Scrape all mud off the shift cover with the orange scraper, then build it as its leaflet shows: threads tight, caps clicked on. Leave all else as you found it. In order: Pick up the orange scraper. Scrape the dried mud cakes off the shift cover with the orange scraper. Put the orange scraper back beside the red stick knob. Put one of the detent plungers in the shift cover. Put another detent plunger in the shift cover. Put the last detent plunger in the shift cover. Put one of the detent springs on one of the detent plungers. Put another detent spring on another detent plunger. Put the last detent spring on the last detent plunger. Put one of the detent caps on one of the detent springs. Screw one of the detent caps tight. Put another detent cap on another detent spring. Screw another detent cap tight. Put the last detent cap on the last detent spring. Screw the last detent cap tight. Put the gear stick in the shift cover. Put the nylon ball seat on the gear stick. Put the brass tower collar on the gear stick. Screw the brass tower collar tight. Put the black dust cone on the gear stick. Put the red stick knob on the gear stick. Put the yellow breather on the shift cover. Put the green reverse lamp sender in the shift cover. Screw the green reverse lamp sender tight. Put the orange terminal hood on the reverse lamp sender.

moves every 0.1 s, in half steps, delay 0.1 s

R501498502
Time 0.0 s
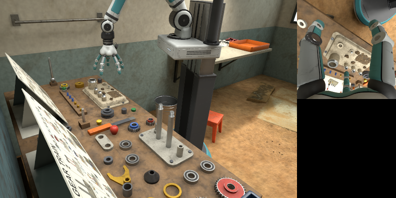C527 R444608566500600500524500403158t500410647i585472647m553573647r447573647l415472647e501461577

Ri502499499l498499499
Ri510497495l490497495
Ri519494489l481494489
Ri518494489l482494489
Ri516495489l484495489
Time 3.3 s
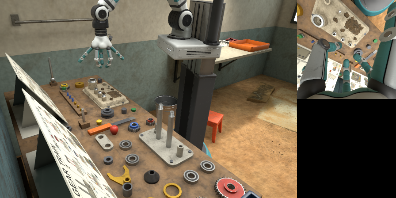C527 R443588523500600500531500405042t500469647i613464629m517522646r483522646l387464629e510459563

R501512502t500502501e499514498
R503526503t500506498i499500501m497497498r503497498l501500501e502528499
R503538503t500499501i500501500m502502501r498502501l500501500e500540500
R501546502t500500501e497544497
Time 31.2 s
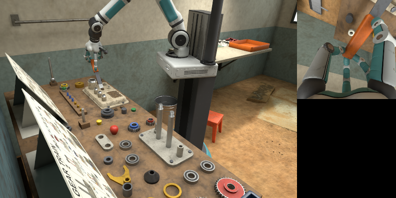C527 R413604594479593531402482490021t500483644i590471644m513520645r491512644l411471645e507485583

R505500479501496502500
R507498470503494501500
R507488466508494504500
R511474458513492508500
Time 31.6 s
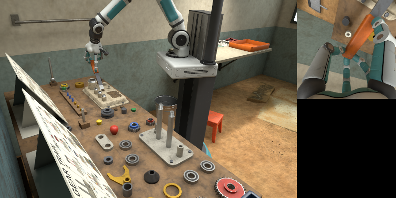C527 R414604588477592532403481487021t500483644i591471644m513520645r491512644l411471645e508484581

R515466450518492511500
R518464447521492512500
R520464447519492512500
R521468446519492512500
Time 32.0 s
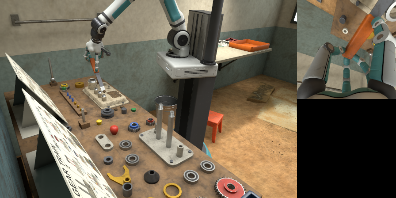C527 R417596577468585542406476478021t500483644i591471644m513520645r491512644l411471645e514482576

R524470447519494512500
R526470447520494514500
R530472447517494513500
R533480448514494510500
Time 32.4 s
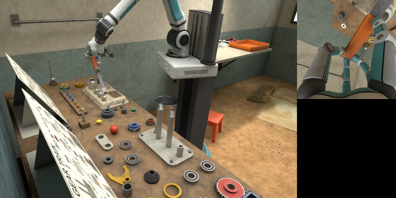C527 R422590565458575552410471469021t500483644i591470644m513520645r491512644l411471645e519481571

R535488448509496507500
R537494449
R540498450
R540500450
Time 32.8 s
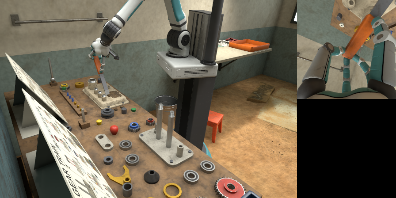C527 R428587554454570554412469465021t500483644i591470644m513520645r491512644l411471645e523480567

R540500450t501525483m474464460r517495492
R540500450499500498500
R539500453
R528504465497500499500t501525482m474464459
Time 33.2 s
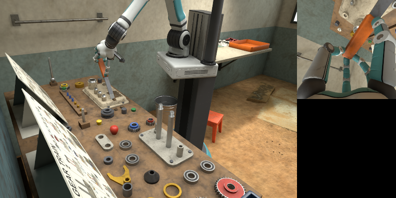C527 R438587541455571554411470465021t500483644i591470644m513520645r491512644l411471645e525481564

R519510476
R512514487
R509516490
R511514490
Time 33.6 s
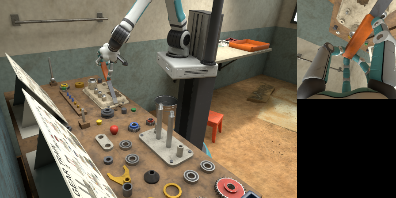C527 R442590536455571554411470466021t500483644i591470644m513519645r492512644l411471645e525481561

R514510485
R517508481
R517508481
R511504490
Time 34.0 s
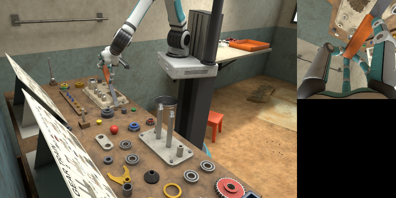C527 R445593532455571554411470466021t500483644i591470644m513519645r492512644l411471645e524483558

hold
Rt501526482r516496492
Rt501526482
Rt501526482
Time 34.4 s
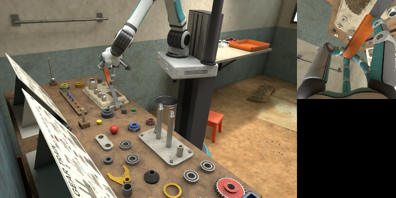C527 R446594531455571554411470466021t500483644i591470644m513519645r492512644l411471645e524483557

Rt501526482
R501486504497500499500t501526481
R499464509t501526481
R488458532494500496500t501526481
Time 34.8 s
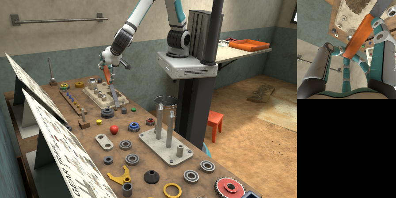C527 R445592531455572553411470466021t500483644i591470644m513519645r492512644l411471645e525483557

R470472566488500491500t501526481
R458488591486500490500t501526481
R452502599485500488500t501526481
R454510599483500489500t501526481
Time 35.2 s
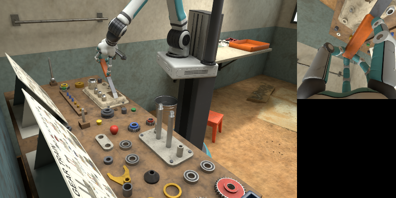C527 R438588546460579547409473468021t500483644i590470644m513519645r492512644l411471645e528479567

R456514598484500491500t501526481
R455518596486500490500t501526481
R454522594486502490500t501526481
R462524581487502492500t501526481
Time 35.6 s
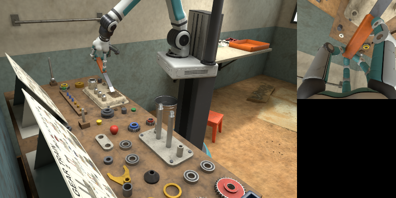C527 R428592567467587537407477471021t500483644i590470644m513519645r492512644l411471645e525478575

R474522560489500493500t501526481
R485516537494500496500t501526481
R495506515497500499500t501526481
R501498504t501526481
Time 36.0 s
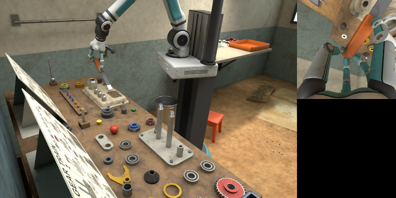C527 R422598578471590532406480473021t500483644i590471644m513519645r492512644l411471645e520479579

Rt501526481
Rt501526481
R503504501t501526481
R503514501502498499500t501526481
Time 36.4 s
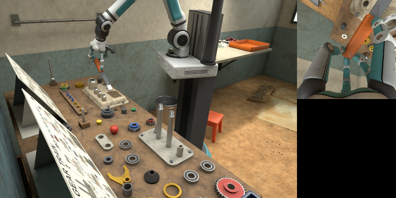C527 R422598578471590532406479473021t500483644i590471644m513519645r492512644l411471645e520479579

R503518501510498503500t501526481
R503512501518500511500t501526481r515496493
R511504488517500511500t501526481
R526504470t501526481i497501502
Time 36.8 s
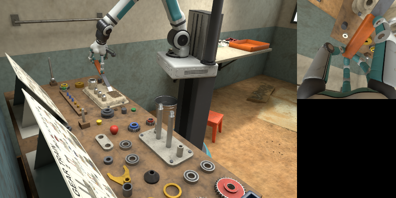C527 R423600578468587538407478471021t500483644i593470643m512520645r492512644l411471645e518480577

R539508453t501526481
R549506441511500507500t501526481
R551506440t501526481
R545506448t501526481
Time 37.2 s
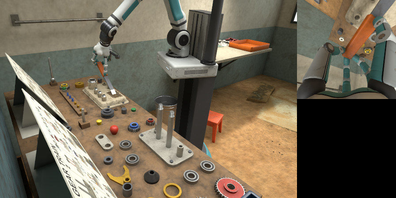C527 R431600567467587537407478470021t500483644i593471643m512520645r491512644l411471645e521479575

Rt501526481
R493508517t501526481
R471508550510502505500t501526481
R458506568t501526481i497500502
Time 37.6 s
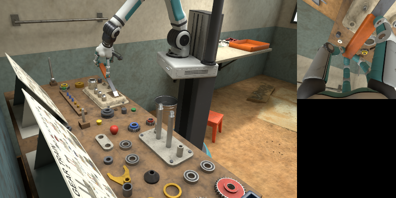C527 R432600564467587537407478470020t500483644i594471642m513519645r492512644l411471645e523479573

R455504571t501526481
R460502563t501526481
R473504545t501526481
R490502525t502526481
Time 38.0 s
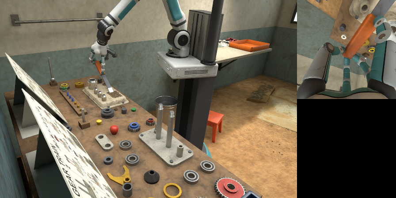C527 R423600576468587537407478471020t500483644i594471642m513519645r492512644l411471645e519480576

Rt502526481
R501502508t502526481
Rt502526481
R509504497511500507500t502526481
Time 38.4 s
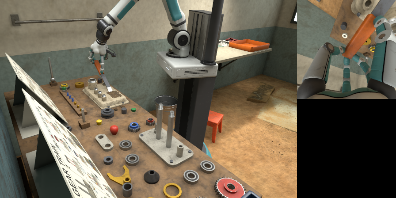C527 R423600578468587537407478471020t500483644i594471642m513519645r492512644l411471645e518480577

R525504474t502526481
R539504455508500506500t502526481
R548502443506498506500t502526481
R549502441t502526481i496500502
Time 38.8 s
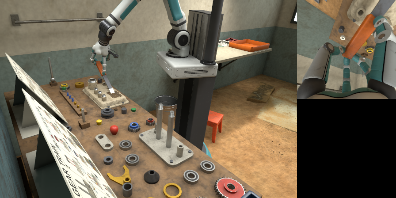C527 R428600570467587537407477471021t500483644i594471642m512520645r492512644l411471645e520480576

R545502446506498504500t502526481
Rt502526481
R493504517t502526481
R468504549t502526481i497500502
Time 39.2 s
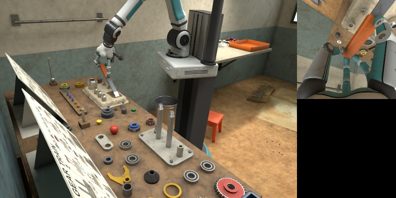C527 R434600562466587536408477470020t500483644i594470642m512520645r492512644l411471645e524479574

R456502568t502526481r514496493
R456500568t502526481
R462500560t502526481
R481500532t502526481i496500502
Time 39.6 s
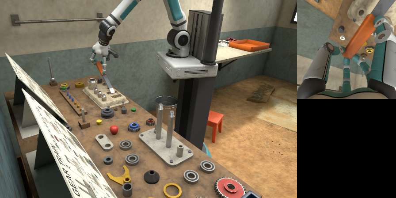C527 R425600574467587536407477470020t500483644i594470642m513520645r492512644l411471645e520479576

R512500492t502526481
R535500460t502526481
R547502441t502526481
R549502439t502526481
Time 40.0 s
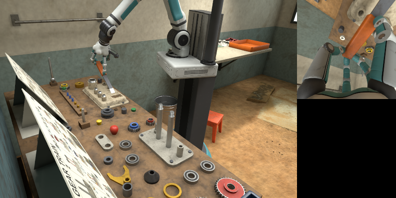C527 R428600570467587536408477470021t500483644i594470642m512520645r492512644l411471645e521479576

R545502446t502526481
R524504477t502526481
R493504517t502526481
R470504548t502526481
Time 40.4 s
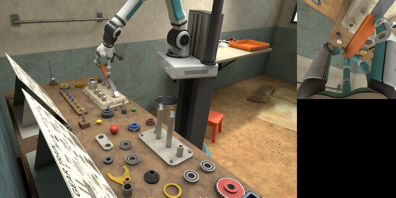C527 R434600562466587536408477469021t500483644i594470642m513520645r492512644l411471645e524479574

R455502566t502526481
R456500568t502526481
R462500562t502526481
R481500532t502526481
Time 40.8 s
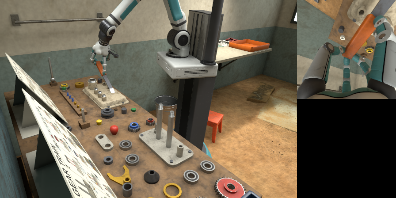C527 R425600574467587536407477470020t500483644i594470642m513520645r492512644l411471645e520479576

R511500490t502526481
R534500458t502526481
R548502443t502526481
R549502441t502526481
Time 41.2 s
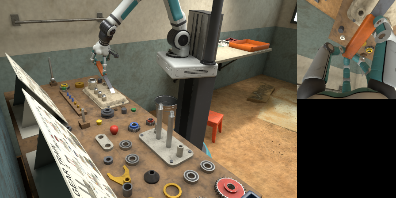C527 R428600570467587536408477470021t500483644i594470642m512520645r492512644l411471645e521479576

R545502446t502526481
R523502475t502526481
R493502517t502526481
R468504549t502526481
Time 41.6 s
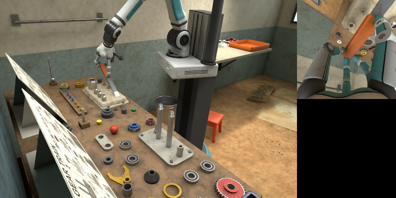C527 R434600562466587536408477469021t500483644i594470642m513520645r492512644l411471645e524479574

R455502566t502526481
R456502568t502526481
R462500560t502526481
R473492543503500501500t502526481
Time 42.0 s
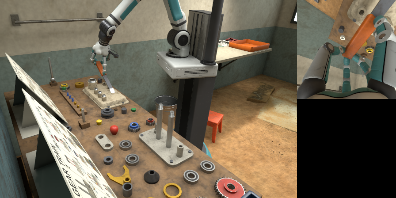C527 R426600573467587536407477470021t500483644i594470642m513520645r492512644l411471645e520479576

R488480525494502494500t502526481
R497476510489500493500t502526481
R501484502t502526481i497501502
R501492502501500502500t502526481
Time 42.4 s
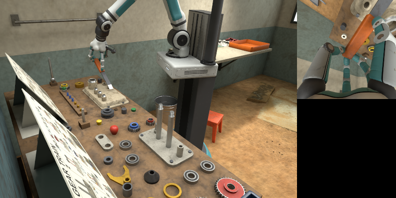C527 R423598578471591531406480471021t500483644i591470644m513519645r492512644l411471645e520479579

Rt502526481
Rt502526481
R502490495497498499500t502526481
R503478484497494499500t502526481r514497494
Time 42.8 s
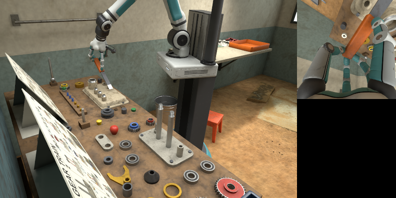C527 R422597578470590531407480471021t500483644i590471645m513519645r492512644l411471645e520479579

R505472460497486497500t502526481
R507476430496476495500t502526481
R507480411496470495500t502526481
R508484402495468498500t502526481
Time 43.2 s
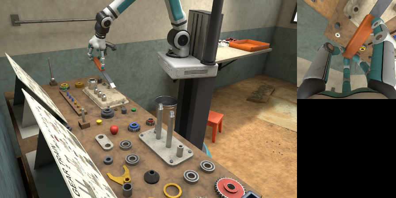C527 R423592566469591526411481459021t500483644i590471645m513519645r492512644l411471645e523478578

R508484400495466498500t502526481
R508484402495466498500t502526481
R509486404496466499500t502526481
R508486402496466499500t502526481
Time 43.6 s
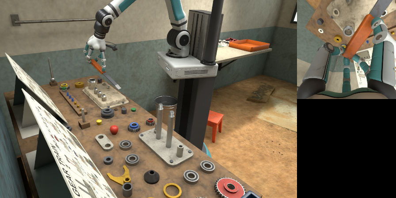C527 R424589543465592515424481438021t500483644i590471645m513519645r492512644l411471645e524478574

R508486402496466499500t502527481
R508486402496466501500t502527481
R508488402497468503500t502526481
R506488403495468504500t502527480
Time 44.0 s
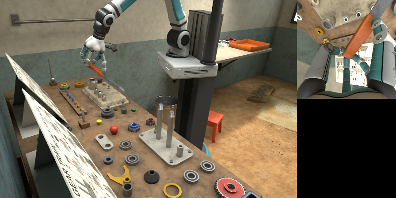C527 R426587520461592504443479421021t500483644i590471645m513520645r492512644l411471645e524479569

R506488403498466505500t502527481
R509488404498466505500t502527481
R510488401498468507500t502527480
R508490402498468507500t502527480r513497494
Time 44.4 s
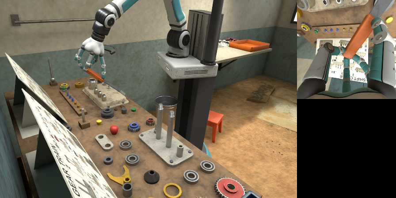C527 R427585497458590492466476409021t500483644i590471645m513520645r492512644l411471645e522482563

R508490402498468507500t502527480
R508490402497468510500t502527480
R509492404500468511500t502527480
R508492406500468511500t502527480
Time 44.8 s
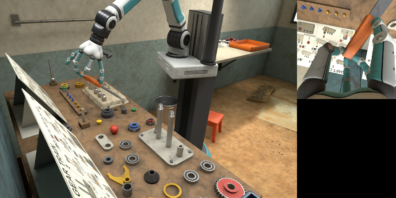C527 R428584477455588483487475404021t500483644i590471645m512520645r491512644l411471645e520485555

R507496417500472511500t502527480
R505500437499480509500t502527480
R506500462499488504500t502527480
R504498488t502527480
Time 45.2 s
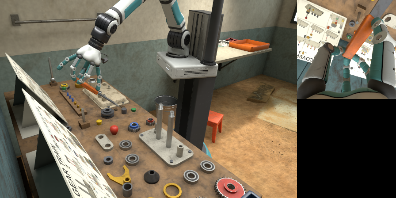C527 R429584457453584474510475404021t500483644i590471645m512520645r491512644l411471645e518490547

R503496501498498501500t502527480
Rt502527480
Rt502527480
R497488497498500505500t502527480
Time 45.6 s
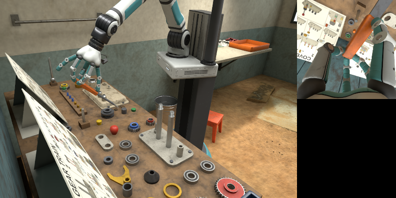C527 R429584456452584472512475404021t500483644i590471645m512520645r491512644l411471645e518490547

R489474487495500515500t502527480
R485464480491500522500t502527480
R483460474488500527500t502527480
R484462472487502530500t502527480
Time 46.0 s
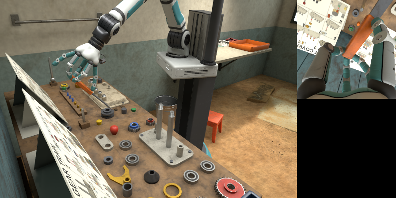C527 R426578452442575468516472405021t500483644i590471645m512520645r491512644l411471645e519490547

R484466474486502528500t502527480
R486474477488500527500t502527480
R486482479490500527500t502527480
R486488479488502527500t502527480
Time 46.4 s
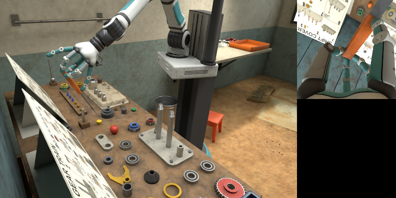C527 R422572446429560463521468408021t500483644i590471645m512520645r491512644l411471645e520490545

R479494478486502528500t502527480
R470500474486500528500t502527480
R463506473489500523500t502527480
R462510475491500518500t502527480
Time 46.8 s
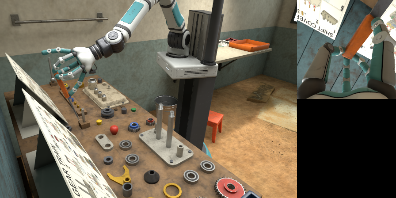C527 R416572440417539459528465411021t500483644i590471645m512520645r491512644l411471645e518494539

R467510478492500513500t502527480
R471508478495500510500t502527480
R473508478t502527480
R474508479499500503500t502527480
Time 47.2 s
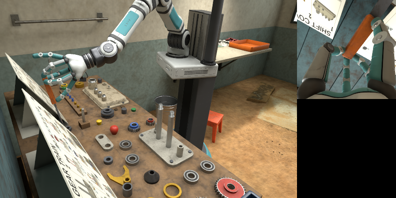C527 R408574434414529458531464412021t500483644i590471645m512520645r491512644l411471645e513502533

R471506485t502527480
R468504488t502527480
R479510495t502527480
R494520500t502527480
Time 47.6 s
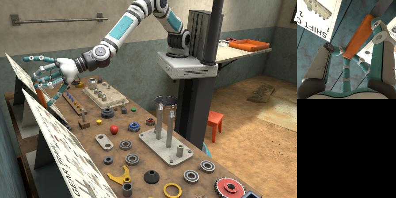C527 R401577430414529458531463412021t500483644i590471645m512520645r491512644l411471645e508509529

R503524501t502527480
R503524503t502527480
R508514506499498503500t502527480
R514504510t502527480
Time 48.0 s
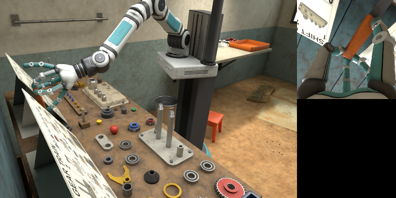C527 R401583430414528458531463412021t500483644i590471645m512520645r491512644l411471645e507512528

R518496511500500500500t502527480
R521496512t502527480
R526496514t502527480
R531498517t502527480
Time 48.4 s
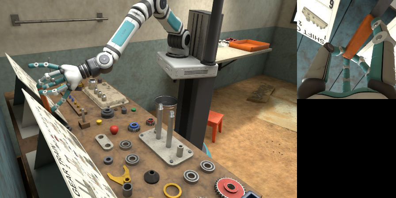C527 R405583431414528457532463412021t500483644i590471645m512520645r491512644l411471645e508510528

R531496517t502527480
R531496517t502527480
R533496516t502527480
R533496516t502527480r513497495
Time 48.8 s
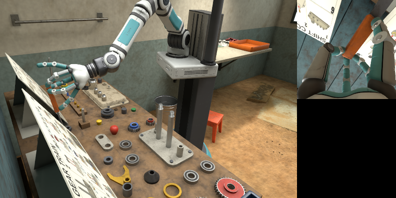C527 R412583435414528457532463413021t500483644i590471645m512520645r491512644l411471645e511506530

R531496517t502527480
R531496517t502527480
R531496517t502527480
R531496517t502527480
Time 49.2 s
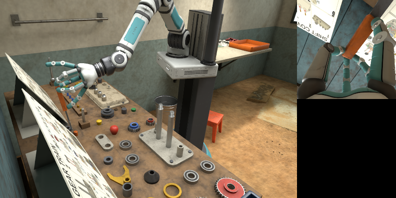C527 R418583438414528457532463412021t500483644i590471645m512520645r491512644l411471645e515502532

R521498512t502527480
R508496506t502527480
Rt502527480
Rt502527480
Rt502527480
